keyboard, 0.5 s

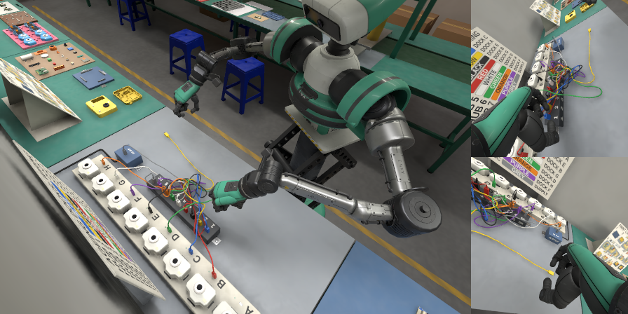R -155 658 809, 0 100 0, -82 0 -57, 14, tips 18 27 106, 17 68 108, 6 44 74, -10 41 66, -21 39 59. L 12 668 404, 0 100 -1, 97 0 -23, 12, tips 17 -28 107, 18 -65 108, 6 -44 74, -10 -40 66, -21 -39 60. Base. Camera 796, 4 74 67, 100 -6 0

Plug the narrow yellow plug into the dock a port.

R> a64 f40 w14 q5 x6 thumb 0 5 -1 index 0 -6 -1 middle 0 0 -2 ring 0 0 -1 little 0 0 -1 L> a31 r5 w38 k4 e17 j9 index 0 -1 0
